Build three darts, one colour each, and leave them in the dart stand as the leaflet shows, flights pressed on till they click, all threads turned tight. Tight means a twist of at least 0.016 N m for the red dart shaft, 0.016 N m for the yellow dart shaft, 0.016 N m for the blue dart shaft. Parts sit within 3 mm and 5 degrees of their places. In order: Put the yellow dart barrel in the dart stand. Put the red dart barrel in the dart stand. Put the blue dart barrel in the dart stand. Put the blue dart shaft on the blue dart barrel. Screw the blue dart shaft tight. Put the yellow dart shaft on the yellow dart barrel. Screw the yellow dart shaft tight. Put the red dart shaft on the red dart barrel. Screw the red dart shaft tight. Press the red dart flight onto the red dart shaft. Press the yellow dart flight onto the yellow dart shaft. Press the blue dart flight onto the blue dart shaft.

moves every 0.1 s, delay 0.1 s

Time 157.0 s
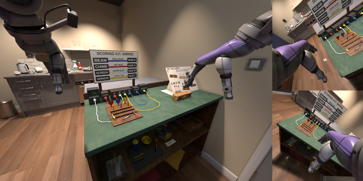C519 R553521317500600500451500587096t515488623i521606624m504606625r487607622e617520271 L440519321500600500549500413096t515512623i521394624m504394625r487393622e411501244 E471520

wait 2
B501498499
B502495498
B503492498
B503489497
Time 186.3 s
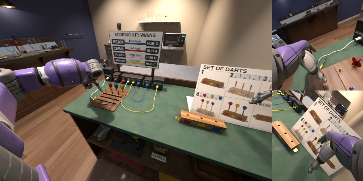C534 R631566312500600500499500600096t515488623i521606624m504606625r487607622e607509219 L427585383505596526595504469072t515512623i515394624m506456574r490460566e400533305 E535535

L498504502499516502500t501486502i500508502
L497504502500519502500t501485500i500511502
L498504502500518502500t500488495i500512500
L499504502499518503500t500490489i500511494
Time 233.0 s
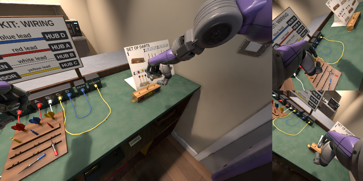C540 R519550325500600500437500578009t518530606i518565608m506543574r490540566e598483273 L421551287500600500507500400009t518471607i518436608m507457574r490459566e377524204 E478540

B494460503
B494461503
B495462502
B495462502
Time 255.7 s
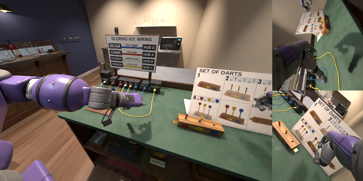C533 R627566312500600500496500600009t518530606i518565608m506543574r490540566e609507218 L496582341502581558402515484070t515512623i515398625m506457574r490460566e398531302 E530533

L458503510489486500500
L458503510489486501500
L457504510489486501500
L457504510489486501500
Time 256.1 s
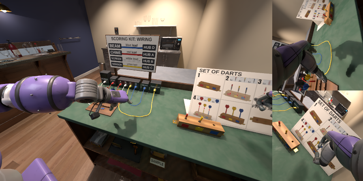C533 R627566312500600500496500600009t518530606i518565608m506543574r490540566e609507218 L478584344492590543408510462070t515512623i515398625m506457574r490460566e389536290 E530533

L457504510489486501500e490511480
L458504510489486501500e493512484
L457504510489486501500e494508486
L456504510488486501500e495503489
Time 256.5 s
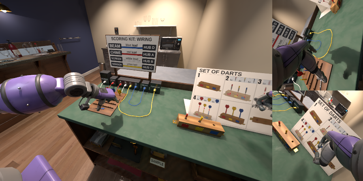C533 R627566312500600500496500600009t518530606i518565608m506543574r490540566e609507218 L459585348484595526418502443070t515512623i515398625m506457574r490460566e385540281 E530533

L457504510488486501500e497502493
L457504511489486501500e498502495
L463503509491488500500e499500497
L480502504495493500500e500500499
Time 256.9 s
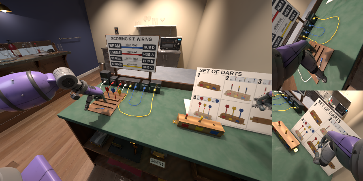C533 R627565312500600500496500600009t518530606i518565608m506543574r490540566e609507218 L440587351480598505431490428070t515512623i515398625m506457574r490460566e383541277 E530533

L494501501
hold
hold
L500511501
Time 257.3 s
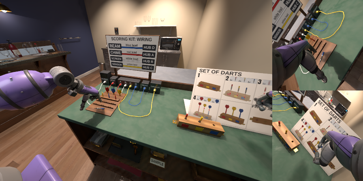C532 R627566312500600500496500600009t518530606i518565608m506543574r490540566e609507218 L435588352480598499435487425070t515512623i515398625m506457574r490460566e383542277 E530533

L499521503500501501500
L499525503
L500521502501500500500
L500516501501500500500
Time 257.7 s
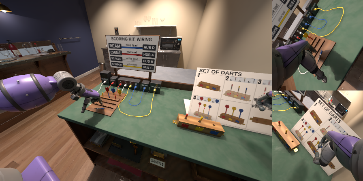C533 R627566312500600500496500600009t518530606i518565608m506543574r490540566e609507218 L435595353479598499435486425070t515512623i515398625m506457574r490460566e383541278 E530533

L500512500
L500507497
L500503495
L500500494
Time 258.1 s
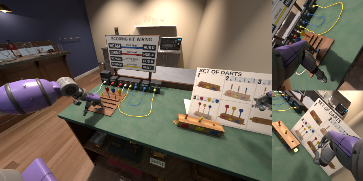C533 R627566312500600500496500600009t518530606i518565608m506543574r490540566e609507218 L435600353479598500435486425070t515512623i515398625m506457574r490460566e383541278 E530533

L500500493e498507493
L499500493e498506493
L499500494
L500500495
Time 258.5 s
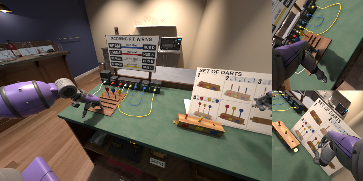C533 R627566312500600500496500600009t518530606i518565608m506543574r490540566e609507218 L435600350479598500435487425070t515512623i515398625m506457574r490460566e382543275 E530533

L500500495
L499500496
L500499497
L501497499
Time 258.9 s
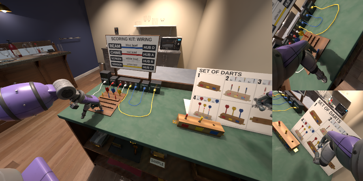C533 R627566312500600500496500600009t518530606i518565608m506543574r490540566e609507218 L435601348479598500435487425070t515512623i515398625m506457574r490460566e382543273 E530533

L501493501
L501488501
L502484501
L503479501
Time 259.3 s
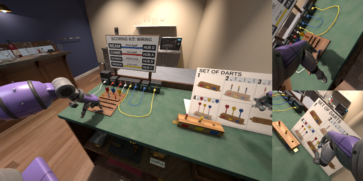C533 R627566312500600500496500600009t518530606i518565608m506543574r490540566e609507218 L435598348479598500435487425070t515512623i515398625m506457574r490460566e382543273 E530533

L503477501
L501484500
hold
hold
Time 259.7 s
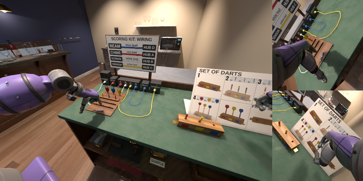C533 R627566312500600500496500600009t518530606i518565608m506543574r490540566e609507218 L436589348479598500435487425070t515512623i515398625m506457574r490460566e382542274 E530533

hold
R488496489500503500500t500501500i500499499 L506486495500501498500e500504499
R474492478500505500500t500503499i500496498m500500499r500500499 L512472489500502496500e500505498
R468489472500506500500t500502500i500497500m500501500r500501500 L514466486500503494500e501503500
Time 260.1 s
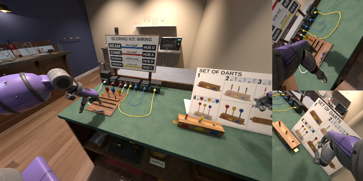C533 R625565310500600500498500600009t518530606i518565608m506543574r490540566e609505215 L437587347480598500434487426070t515512623i515398625m506457574r490460566e382543273 E530533

R468489472500506500500t500501500i500499500 L514467486499503494500
R468491473500506500500t500503499i500498499m500500499r500500499 L515467487499503495500
R469490474500506500500t500499500i500499500m500500501r500500501 L515466488499503495500
R469491473499506501500t500501500i500498500m500499500r500499500 L514467487499503494500
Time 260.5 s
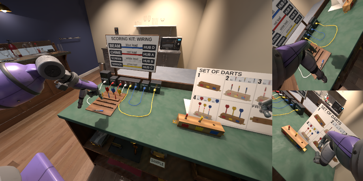C533 R612561299501600501507499600006t518532606i518562607m507544574r490541565e606495202 L443573342488599501430492429070t515512623i515398625m506457574r490460566e382543274 E530533

R468490473499506501500t500500501i500500501m500500501r500500501 L514467487499503494500
R468490473499506500500t500502500i500499500 L515466487499503494500
R468490473499506500500t500500501i500501500 L514469488499503495500
R469491474499506501500t500499500e484483479 L508481493500502497500
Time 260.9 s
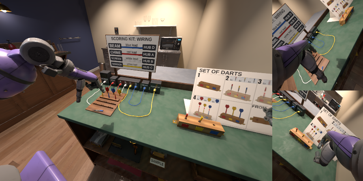C532 R598556287500600501516499599004t518533606i518561608m507543574r490540566e601487191 L450558336497600500427498432070t515512623i515398625m506457574r490460566e383541276 E530533

R471491475499505501500t500499500 L503493498
R481494484499503500500
hold
hold
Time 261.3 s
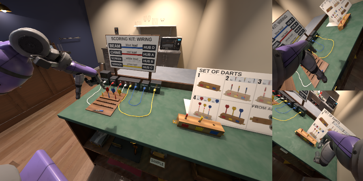C532 R587553278500600500523500597005t518532606i518562607m507544574r490540566e595482184 L452553334500600500426500433070t515512623i515398625m506457574r490460566e383540278 E530533

hold
R499500500
hold
R500500500
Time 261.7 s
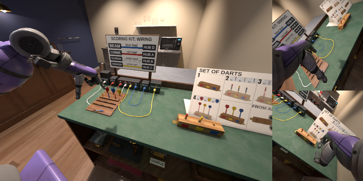C533 R587553278500600500523500597005t518532606i518562607m507544574r490540566e595482184 L452553334500600500426500433070t515512623i515398625m506457574r490460566e383540278 E530533

L500500500
hold
hold
hold
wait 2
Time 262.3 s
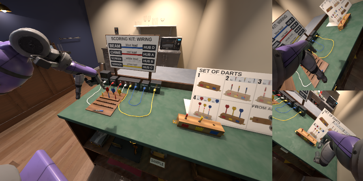C533 R587553278500600500523500597005t518532606i518562607m507544574r490540566e595482184 L452553334500600500426500433070t515512623i515398625m506457574r490460566e383540278 E530533

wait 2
B500501500
B501505501
B502510502
B503515504
B504520505
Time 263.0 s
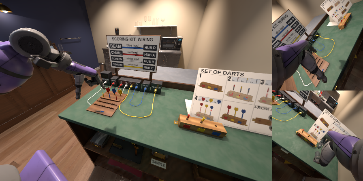C532 R587553278500600500523500597005t518532606i518562607m507544574r490540566e596482183 L452553334499600500426500433070t515512623i515398625m506457574r490460566e383540277 E530533

B504525506
B505529506
B506532507
L500500500 B506535508
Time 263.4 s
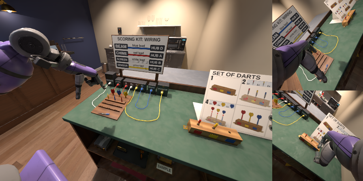C532 R587553278500600500523500597005t518532606i518562607m507544574r490540566e596482182 L452553334499600500426500433070t515512623i515398625m506457574r490460566e384540277 E530533

B506536508
B507537508
B507538509
B507537509
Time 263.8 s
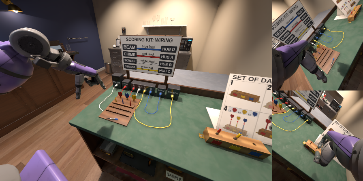C532 R587553278500600500523500597005t518532606i518562607m507544574r490540566e597482182 L452553334500600500426500433070t515512623i515398625m506457574r490460566e385540277 E530533

B507536508
B506533507
B505531507
B505529507
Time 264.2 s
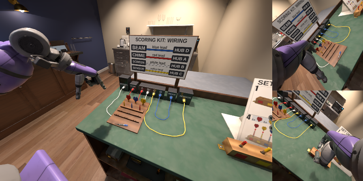C533 R587553278500600500523500597005t518532606i518562607m507544574r490540566e596482182 L452553334500600500426500433070t515512623i515398625m506457574r490460566e384540277 E530533

B504524506
B504520505
B503515503
B502510502
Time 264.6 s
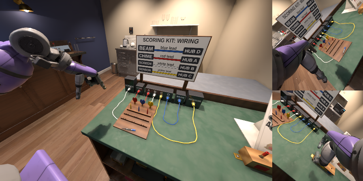C533 R587553278500600500523500597005t518532606i518562607m507544574r490540566e596482183 L452553334500600500426500433070t515512623i515398625m506457574r490460566e384540277 E530533

hold
hold
hold
hold
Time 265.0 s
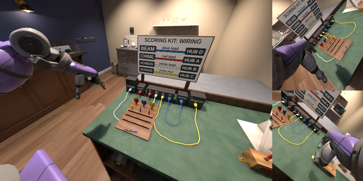C532 R587553278500600500523500597005t518532606i518562607m507544574r490540566e595482184 L452553334500600500426500433070t515512623i515398625m506457574r490460566e383540278 E530533

hold
hold
hold
R503499499501501501500
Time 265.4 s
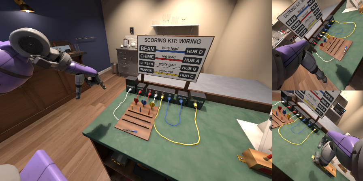C533 R587553278500600500523500597005t518532606i518562607m507544574r490540566e595482184 L452553334500600500426500433070t515512623i515398625m506457574r490460566e383540278 E530533

R506498498502502502500
R508496498504504502500
R510495497505505503500
R513495496506506504500e508517483
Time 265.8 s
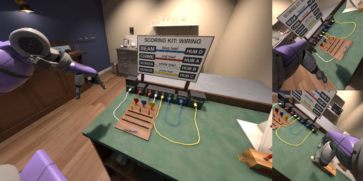C533 R589552277497600504527497596005t518532606i518562607m507544574r490540566e596484181 L452553334500600500426500433070t515512623i515398625m506457574r490460566e383540278 E530533

R515495496507506505500e510523480
R516495496508507507500e510527479
R516496495508508508500e510530479
R515497496509508509500e511535479
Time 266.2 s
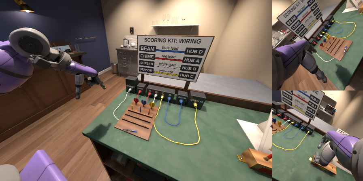C533 R595550276489598516537489592005t518532606i518562607m507544574r490540566e600493173 L452553334500600500426500433070t515512623i515398625m506457574r490460566e383540278 E530533

R513500498510507510500e511539481
R510502501511507512500e512546484
R507503504511506513500e511548488
R503504507511505513500e510551494
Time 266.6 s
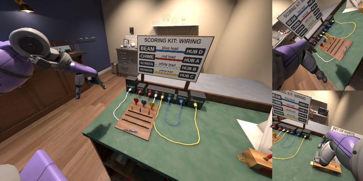C532 R600549276476592532549483586005t518532606i518562607m507544574r490540566e605510165 L452553334500600500426500433070t515512623i515398625m506457574r490460566e383540278 E530533

R498506512511503514500e510556502 Le500500499
R494510517510502515500e510558512
R491516521506502516500e508558520
R484522526503500516500e506556530
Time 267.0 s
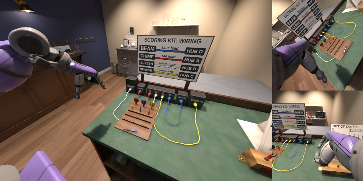C533 R598552282459579546556482581005t518532606i518562607m507544574r490540566e609533165 L452553334500600500426500433070t515512623i515398625m506457574r490460566e383540278 E530533

R476528531499499516500e504553539
R467528535496497514500e502547548
R456523539495494511500e500538555
R446519540495491508500e497530560
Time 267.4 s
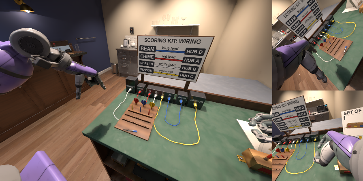C532 R586563296441569543556497583005t518532606i518562607m507544574r490540566e611556182 L452553334499600500426500433070t515512623i515398625m506457574r490460566e383540278 E530533

R439515539495490506500e493522563
R432511537494489503500e489515567
R430507532494488499500e486506567
R428505526494488495500e483499565
